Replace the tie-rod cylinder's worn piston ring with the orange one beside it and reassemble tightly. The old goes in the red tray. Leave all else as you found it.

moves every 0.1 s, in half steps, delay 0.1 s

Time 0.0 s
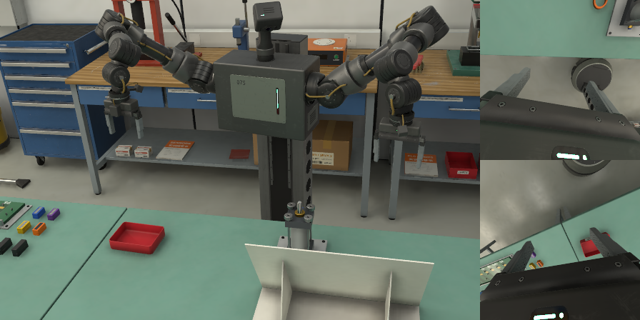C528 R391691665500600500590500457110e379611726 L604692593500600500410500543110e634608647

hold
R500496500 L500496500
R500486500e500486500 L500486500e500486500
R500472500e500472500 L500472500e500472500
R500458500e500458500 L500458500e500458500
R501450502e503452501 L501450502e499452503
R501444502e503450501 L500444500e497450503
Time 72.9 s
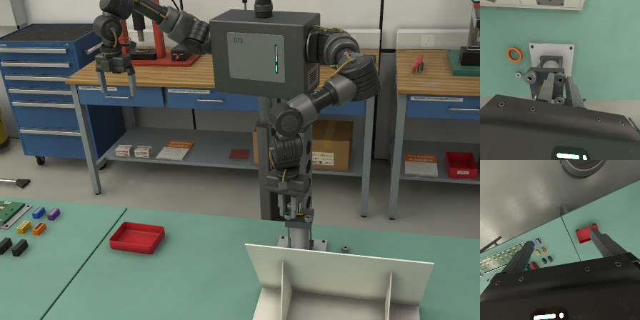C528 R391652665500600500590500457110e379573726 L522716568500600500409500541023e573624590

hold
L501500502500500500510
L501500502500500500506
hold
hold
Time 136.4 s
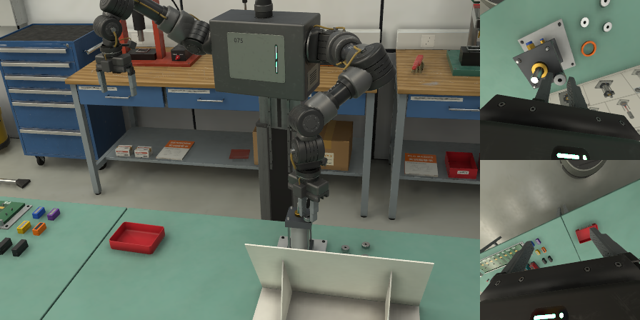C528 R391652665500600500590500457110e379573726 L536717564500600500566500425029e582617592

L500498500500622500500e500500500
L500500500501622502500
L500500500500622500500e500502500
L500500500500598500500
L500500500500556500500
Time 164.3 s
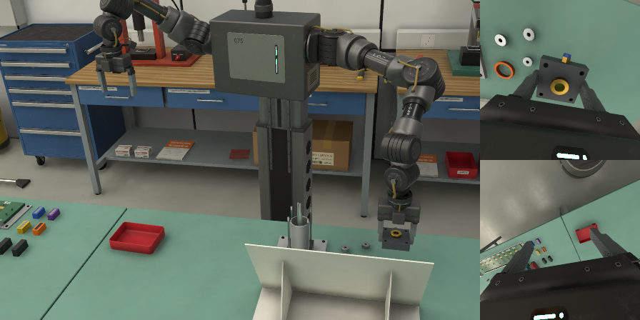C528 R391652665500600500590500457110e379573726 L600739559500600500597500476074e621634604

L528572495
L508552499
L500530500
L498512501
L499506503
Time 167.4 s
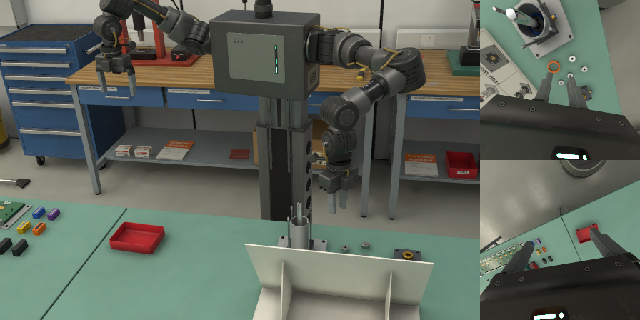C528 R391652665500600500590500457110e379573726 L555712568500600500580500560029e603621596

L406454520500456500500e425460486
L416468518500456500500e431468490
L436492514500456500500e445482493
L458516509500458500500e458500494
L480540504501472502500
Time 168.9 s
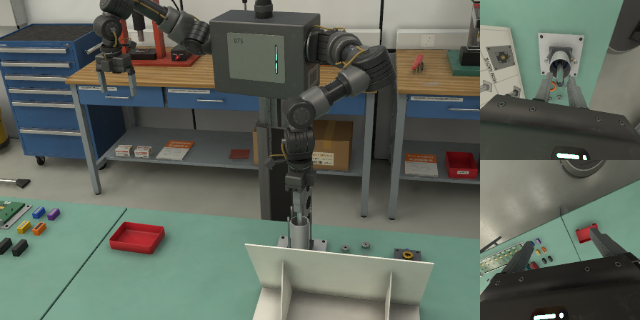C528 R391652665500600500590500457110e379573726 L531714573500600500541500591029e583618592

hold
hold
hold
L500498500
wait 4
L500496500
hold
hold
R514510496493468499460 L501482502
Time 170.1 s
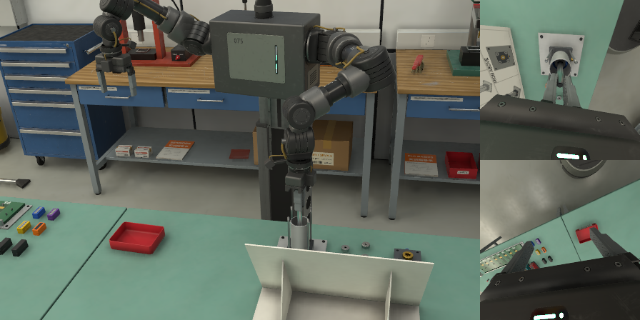C528 R391652665500600500590500457110e379573726 L531714573500600500541500591013e583618592

R531524491483438496460 L501464502
R557546485477418497460 L498444501
R576562481476416499460e469548494 L498430501
R590572477475416502460 L498424501
R596576475474418505474 L500424500e505450511
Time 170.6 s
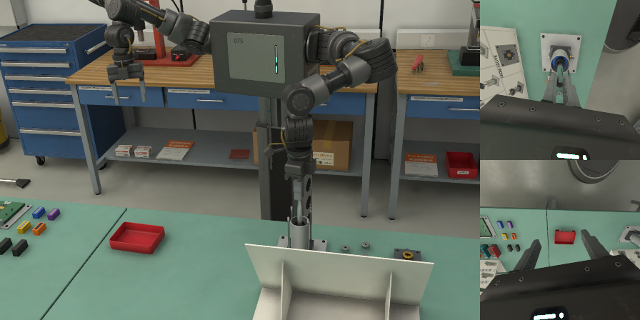C528 R402662662504599487599497510071e375579727 L530703573500600500541500591013e584613592

R599576473473418507500 L502426499e500436515
R600576475472418510500 L502424499e499434518
R598576476471420513500 L501424502500494500500e499442518
R596576476469420515500 L495426504500486500500e495446519
R598576474469420520500 L484436509500470500500e488448518
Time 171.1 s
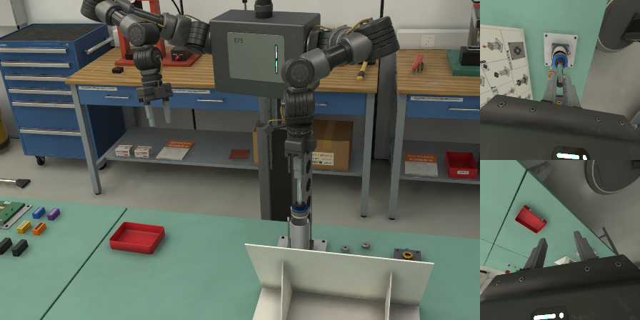C528 R426680656511595470571514569052e373588713 L531685573500600500539500592013e584600596

R599576471466422523500 L470454517500454500500e477462512
R597576467464424524500 L446484532500444500500e459488500
R595578464465424526500 L423512544500442500500e439500495
R591578459465426530500 L410536554500442500500e423508493
R587578454462428534500 L410548554500442500500e421518492
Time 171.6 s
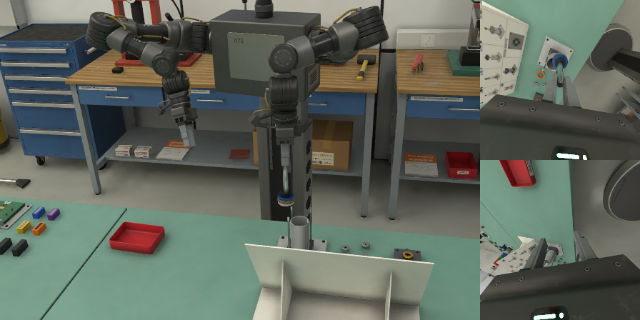C528 R449699648518587454511544589052e381605687 L519680579500600500499500600013e577593598

R586578452460430534500 L414560554500442500500e419538489
R584574447461432536500 L421568549500442500500e421552488
R578570443462436538500 L433576542500444500500e430560489
R572568439463440540500 L445582534500446500500e440564491
R563564438463446540500 L459584526501450502500e453568492
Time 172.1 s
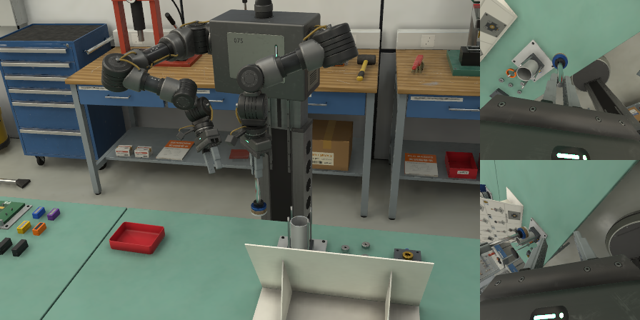C528 R469716635523577441449562560052e390636671 L500697591500600500453501588013e557602595

R560560436463448540500 L469588520501452502500
R555560431463450540500e526600515 L479586513500452500500
R555562420460446545500e545572494 L489586509500450500500
R553560415456446549500e564544471 L493572505500458500500e490568496
R545552418453446553500e565538470 L501550502500476500500e498550496
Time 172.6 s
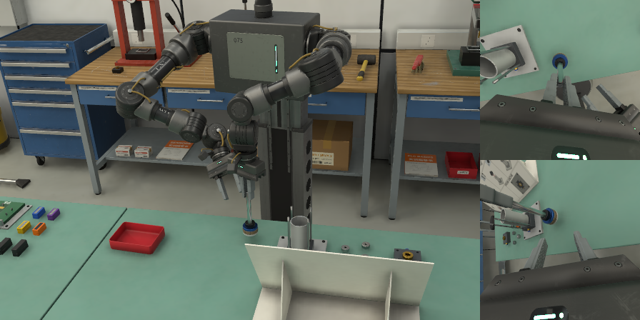C528 R481730621527567431416551517052e398661672 L494716595500600500424500565013e548619594

R536540431452448555500e556542483 L502526499e500526500
R522524454453452557500e535552505 L501510502e500508500
R511512474458460550500e517554519 L499502503500500500500e500504500
R503506488474476531500e505544522
Re500526515
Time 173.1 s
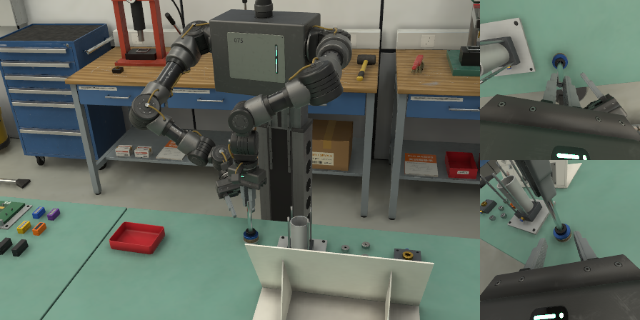C528 R489739606531551420406503465052e409672669 L494724595500600500417500557013e547627593

hold
hold
R502500499
R500500500
R500500500500500500492
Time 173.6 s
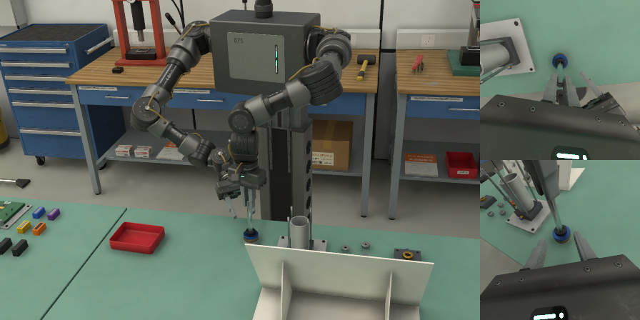C528 R490739605531550419407500464052e409675671 L494724595500600500417500557013e548627593

R503504492
R507510482
R513518469
R516524461
R519526457
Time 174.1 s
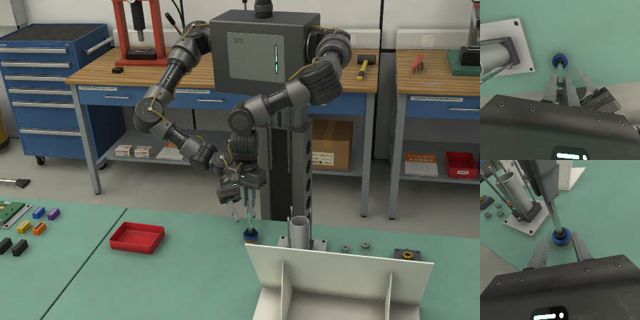C528 R491742601531550419407500464044e411676670 L494724595500600500418500557013e548627593

R517526458
R513520464
R508514477
R506506489
R502504495
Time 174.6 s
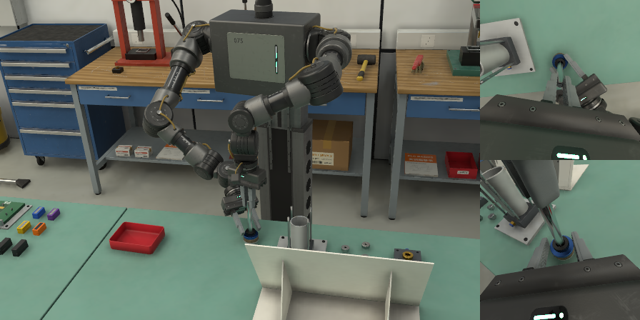C528 R494747592531550419407500464044e419679668 L494724594500600500418500557013e548627593

hold
hold
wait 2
R500498500499500498460
R500498500499500498460
R501500502500500500460
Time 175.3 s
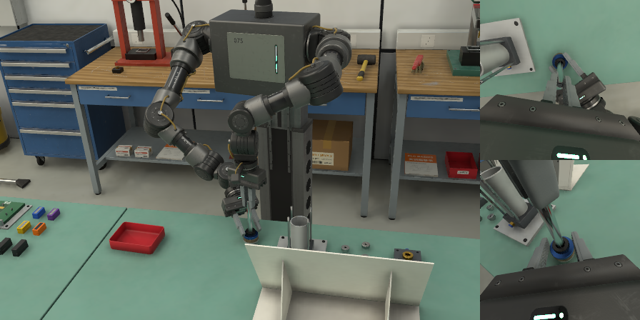C528 R495747592532550419407500464042e420679668 L494724595500600500418500557013e548627593

R501500502498500501466
L501498502500502500500
L500498500500536500500
L500498500500582500500e491480504
R500498500500500500500 L500496500500616500500
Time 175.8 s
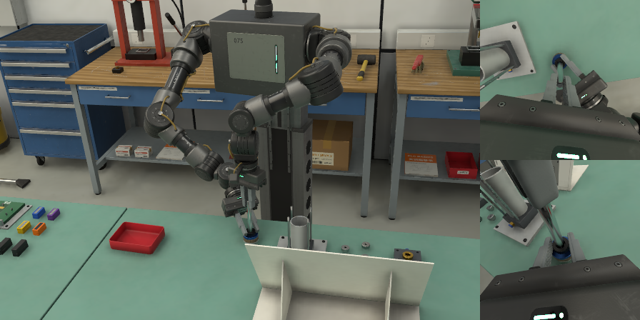C528 R495747592531550419407500464030e420680668 L494724595500600500426500567013e548627593

L501496502500626500500
L499496503500626500500e485470506
L501498502500624500500
L500498500500624500500e484466509
L501498502500624500500
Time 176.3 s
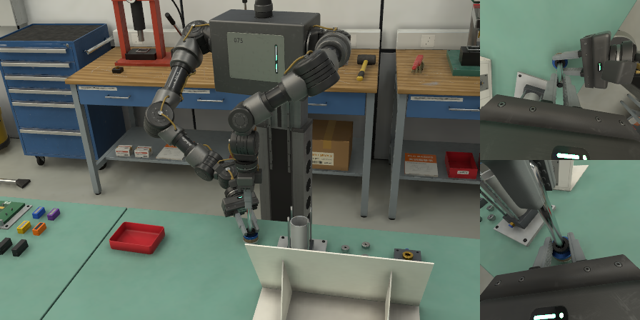C528 R495747592531550419407500464030e420679668 L494724595500600500520500598013e545620595

L501496502500624500500e489490505
L498496501500624500500
L501498502500624500500e504500498
L501498502500624500500e504506498
L501498502500624500500
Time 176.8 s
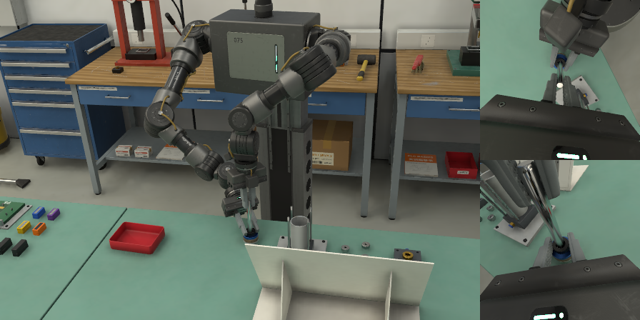C528 R495747592531549419407500464030e420679668 L494724595500600500595500532013e543617596

R500498500 L500496500500624500500e502502499
L501498502500626500500
L501498502502624499500e502504499
L500498500500624500500
L500498500500624500500e502502499
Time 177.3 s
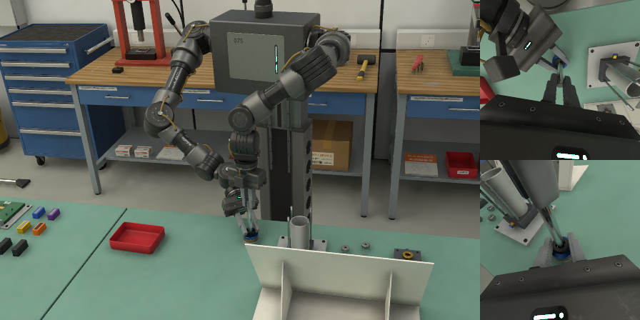C528 R495747592531550419407501464030e420679668 L494724595500600500576500434013e543617595

L500496500500626500500
L501498502500626500500e506504498
L501498502500626500500
L501498502500624500500e504506498
R500498500 L500496500502624499500
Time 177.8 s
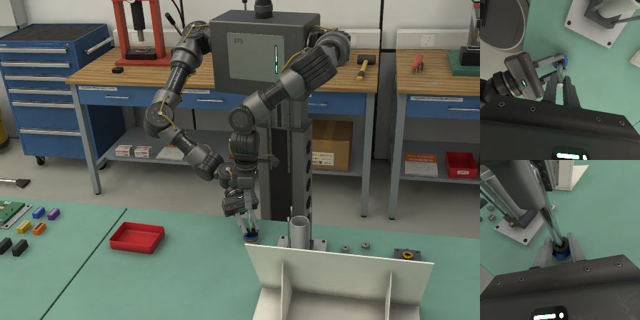C528 R495747592531550419407500464030e420680668 L494724595500600500492500400013e543617595

L500498500502624499500e504504498
L500496500500624500500
L501498502500620500500
L501498502500588500500
L501498502499542498500
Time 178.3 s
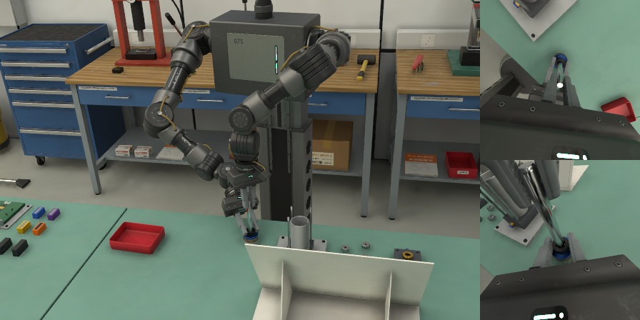C528 R495747592531550419407500464030e419679668 L494724594500600500407500464013e543616596

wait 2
L500498500
hold
L500500500500500500510
L501500502500500500506
hold
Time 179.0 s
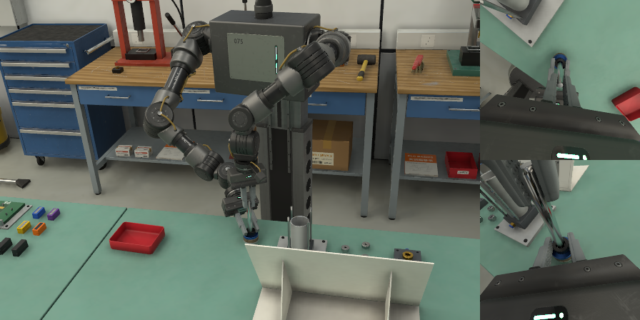C528 R495747592532549419407501464030e419680668 L494724595500600500403500474013e542615596

hold
L500498500500498500500
L500498500500464500500
L500498500500418500500
L501500502500384500500
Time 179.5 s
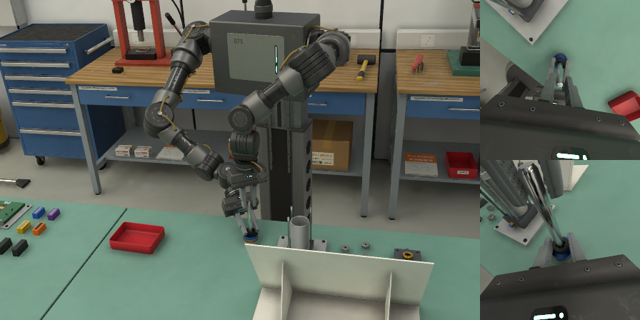C528 R495747592531550419407500464030e420680668 L494724595500600500405500468019e542615596

L501500502500376500500
L500502500500376500500
L500500500500376500500
L500500500500376500500
L501500502499376498500
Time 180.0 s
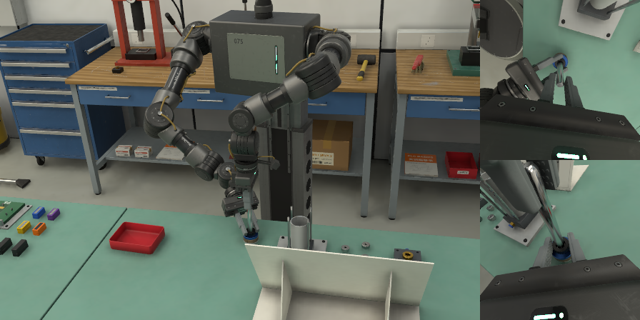C528 R495747592531550419407500464030e420680668 L494724594500600500486500401019e546622594

L501500502499376498500e504524498
L501500502500376500500
L500498500500376500500
L501500502500376500500e507522497
L498500501500376500500e499504498
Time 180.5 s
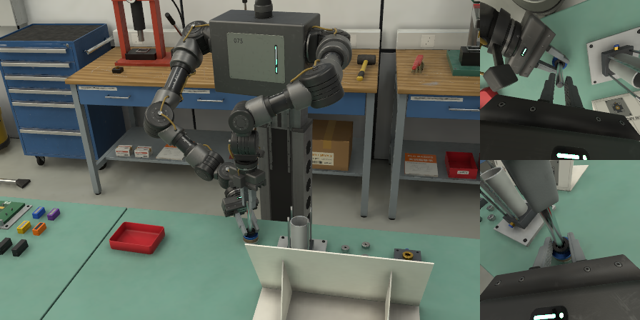C528 R495747592531550419407500464030e420679668 L494724595500600500579500438019e549629593

L498500501500376500500
Re499500498 L498500501499376498500e498496501
L501498502499374498500e498500501
Re497498499 L501498502500374500500e498496501
L501498502500374500500e502500499
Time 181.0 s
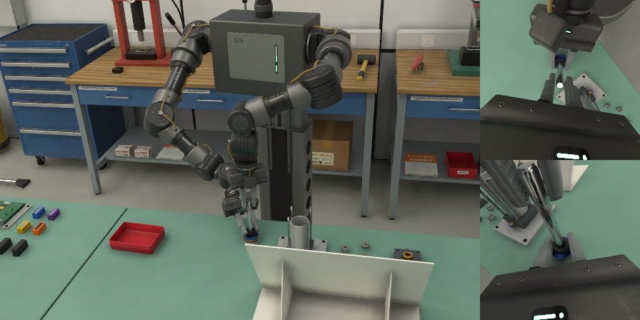C528 R495747592531550419407500464030e420679668 L494724595500600500593500537019e548630593

L500500500500376500500
L500500500500376500500e499498498
L500500500500376500500e499498498
Re499500498 L500498500500378500500e494486502
L499500503500414500500
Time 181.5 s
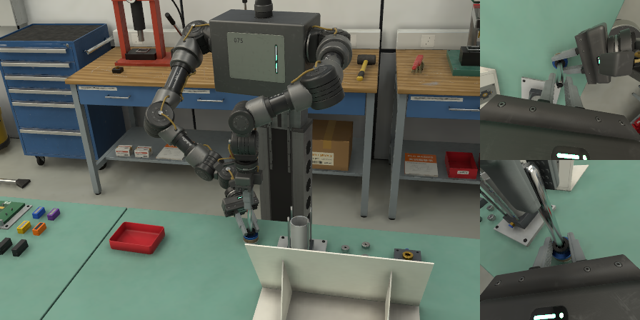C528 R495747592531550419407500464030e420679668 L494724595500600500515500599019e549630593

L501498502500456500500
hold
L502500499500500500481
hold
hold
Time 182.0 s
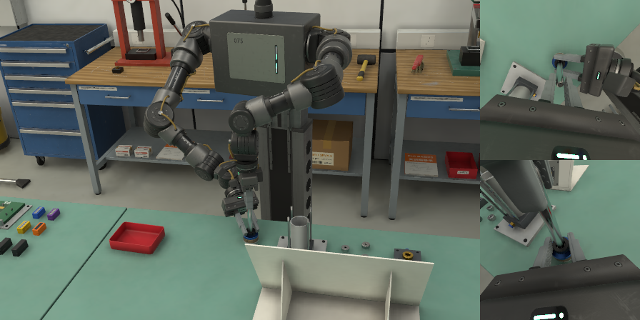C528 R495747592531550419407500464030e420679668 L494724594500600500486500599013e549629593

hold
L501500502500502500500
L501500502500538500500
L501500502500582500500e491482504
L500498500499614498500
L498498501500624500500
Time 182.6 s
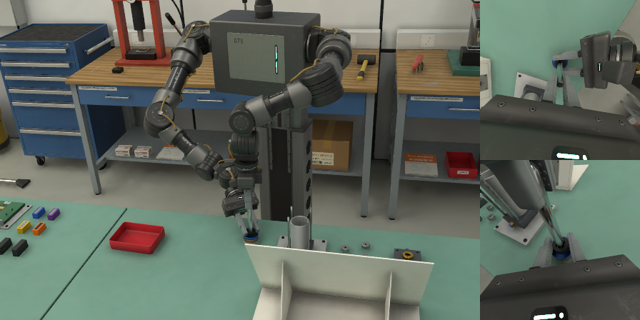C528 R495747592531550419407500464030e420679668 L494724595500600500520500598013e548628593

L498498501500624500500e487468505
L501500502500624500500
L501498502500624500500
L501498502500624500500
R500496500 L500498500500626500500e482474508
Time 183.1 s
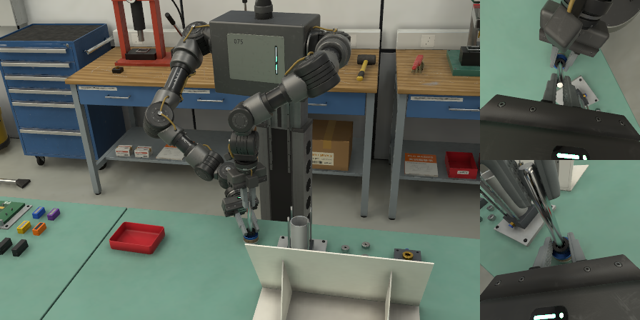C528 R495747592531550419407500464030e420679668 L494724595500600500595500532013e545621594

L500500500500626500500
L501500502500624500500e491490504
L501500502500624500500e502504499
L501500502500624500500
L500500500500626500500e502502499
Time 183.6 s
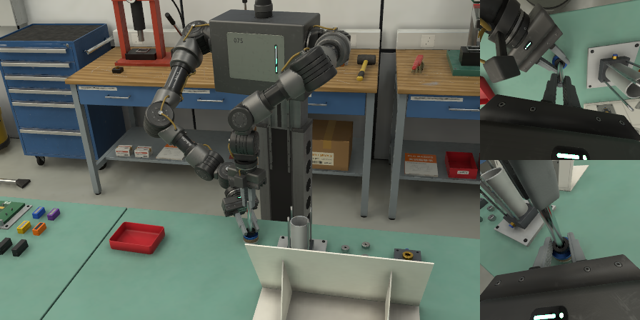C528 R495747592531550419407500464030e420679668 L494724595500600500582500443013e543617595

L501500502500626500500
L501500502500624500500e504504498
L500498500500624500500
L500500500502624499500e504504498
L500500500502626499500
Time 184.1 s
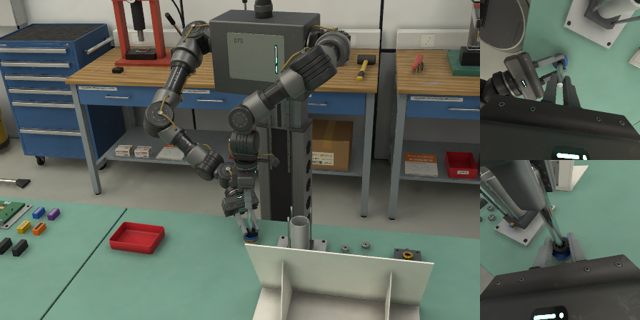C528 R495747592531550419407500464030e420679668 L494724595500600500482500402013e543617595

L499500503500626500500e506504498
L501498502500624500500
L501500502500622500500
L501500502502588499500
hold
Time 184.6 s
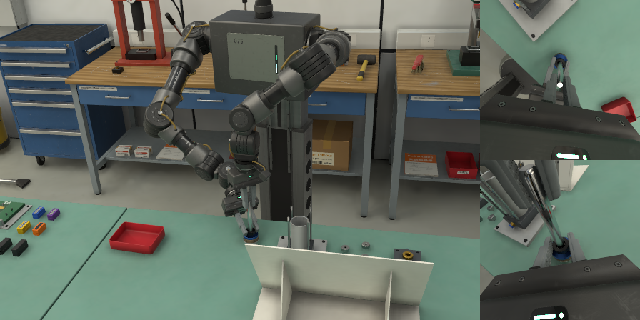C528 R495747592531550419407500464030e420679668 L494724595500600500410500457013e542616596

L498498501500510500500
hold
hold
L501500502500500500510
L501500502500500500506
hold
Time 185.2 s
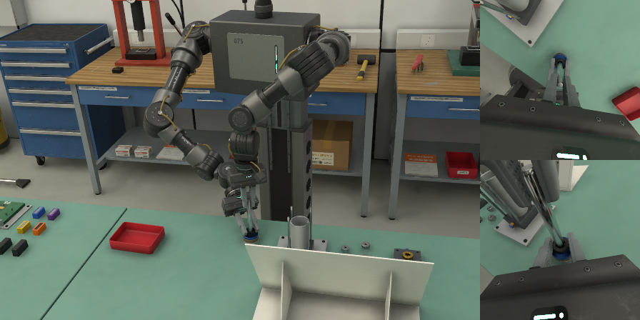C528 R495747592531550419407500464030e420679668 L494724595500600500403500474014e541614596

hold
L500498500500482500500
L500498500500440500500
L500500500500400500500
L501500502500378500500
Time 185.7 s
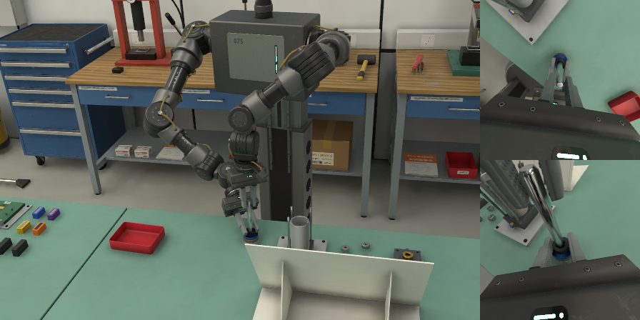C528 R495747592531550419407500464030e420679668 L493724595500600500408500460019e542615596

L501500502500376500500
L500498500500374500500
L500500500500376500500
L500500500500376500500
L501500502500376500500
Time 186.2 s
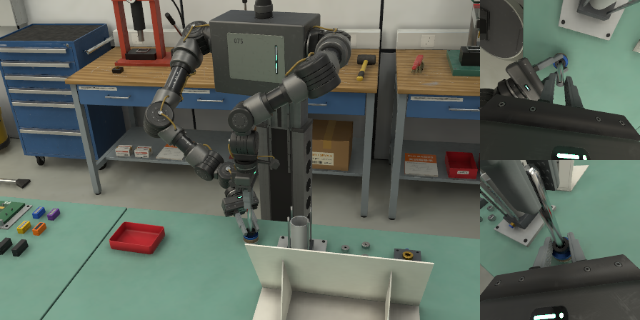C528 R495747592531550419407500464030e420679668 L494724595500600500487500401019e546623594

L501500502500376500500
L500500500498376501500
L500500500500374500500e507520497
L498500501500374500500e501510497
L499500503500376500500e497500499
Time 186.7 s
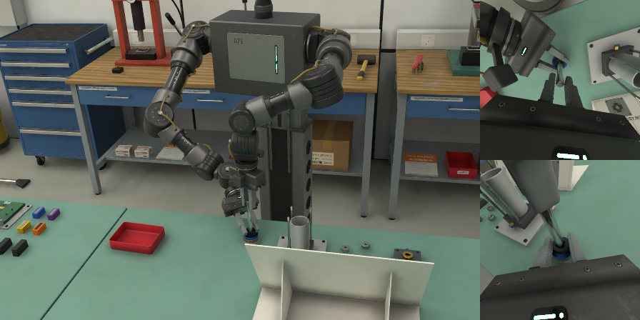C528 R495747592531550419407500464030e420679668 L494724594500600500579500439019e549629593

L499500503499376498500e494496501
Re497498499 L500498500500376500500e496494502
L500500500500376500500
L500498500500376500500e503500501
L501500502500376500500
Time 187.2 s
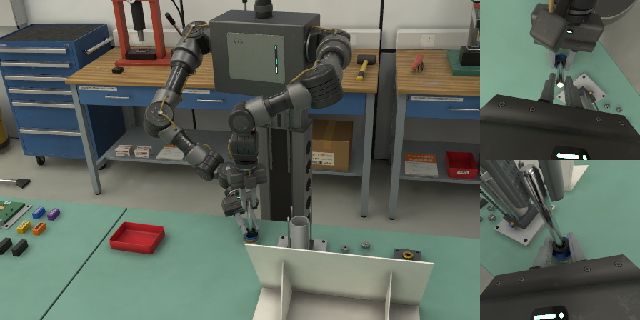C528 R495747592531550419407500464030e420679667 L493724594500600500593500537019e549630593

L500498500500376500500e497492499
L501500502500376500500
L500498500500376500500e497492499
L501500502500376500500e499500498
L500498500500376500500e500500500
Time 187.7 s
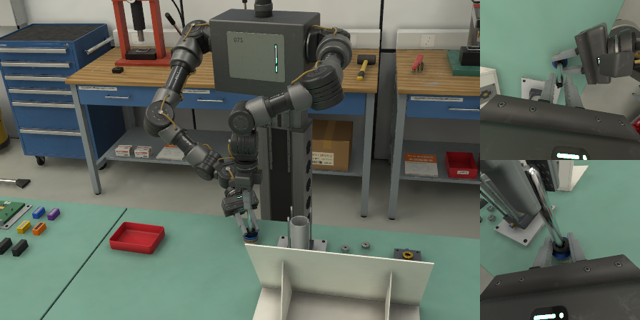C528 R495747592531550419407500464030e420679668 L494724595500600500515500599019e549630593

L499500503500392500500e497496499
L501500502500434500500
hold
hold
L500500500500502500481
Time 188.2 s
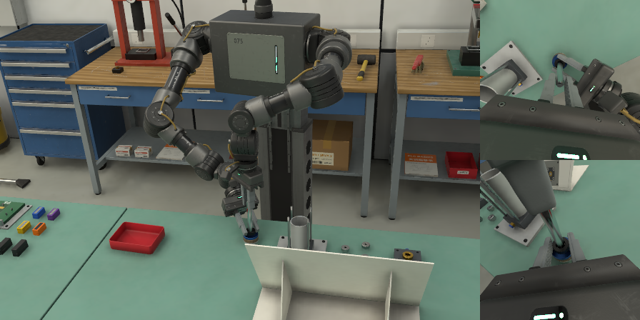C528 R495747592531550419407500464030e420679667 L494724595500600500447500585019e549629593

hold
hold
hold
L501498502500516500500
L501498502500560500500
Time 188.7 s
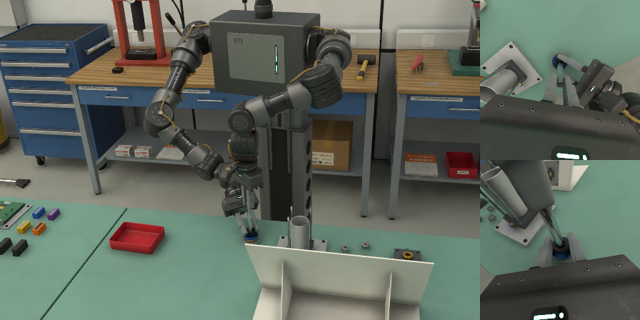C528 R495747592531550419407500464030e420679667 L494724594500600500448500585013e549629593

L501500502500600500500e489476505
L501500502500620500500
L500498500500624500500
R500496500 L500498500500624500500e487470505
L500498500499626498500
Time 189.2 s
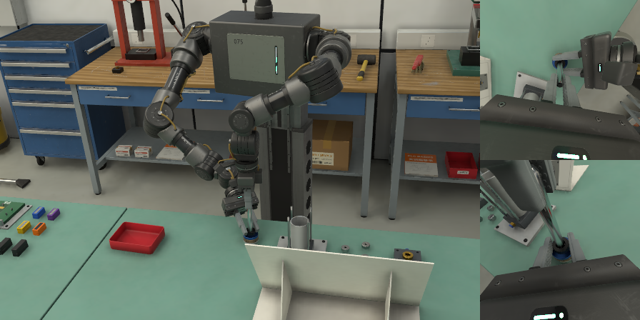C528 R495747592531550419407500464030e420679667 L494724595499600500520500598013e547625594

L501498502499626498500
L499500503500624500500
L500500500500624500500
L500500500500624500500e489488505
L501500502500624500500
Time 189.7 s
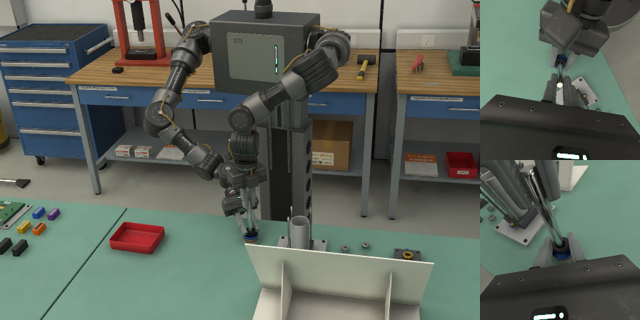C528 R495747592531550419407500464030e420679667 L494724595500600500595500532013e544618595

L501498502500624500500e498498501
L501498502500626500500
L500500500500626500500e504504498
L500500500500626500500
L500500500500624500500e504504498
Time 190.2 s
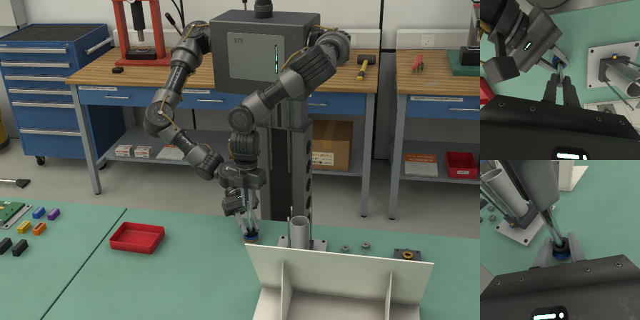C528 R495747592531550419407500464030e420679667 L494724595500600500575500434013e543617596

L500498500500624500500e504502498
L499500503500624500500e506504498
L501500502500624500500e504500498
L501500502500624500500e500500500
R501496502 L500498500502626499500e502500499
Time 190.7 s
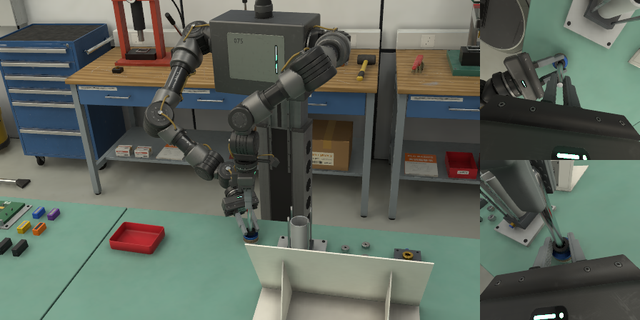C528 R495747592531550419407500464030e420679667 L494724595500600499481500402013e543617595

L500500500502626499500
L498498501500626500500e493492503
L501500502500608500500
L501500502500566500500
L501500502
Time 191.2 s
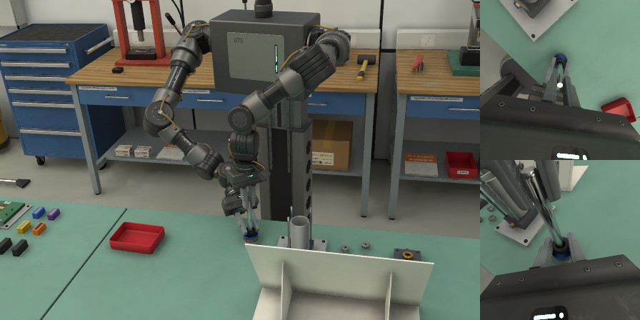C528 R495746592531550419407500464030e420678668 L494724594500600500410500457013e542616596

hold
hold
L498500501500500500510
L500500500500500500506
R500498500
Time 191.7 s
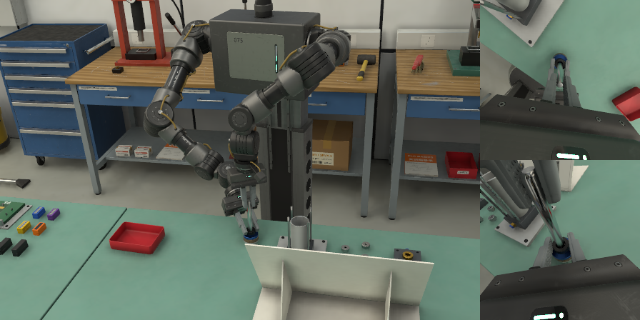C528 R495747592531550419407500464030e420678668 L494724595500600500403500474014e542615596

hold
L501498502500496500500
L499498503500462500500
L499500503500418500500
L500500500500386500500
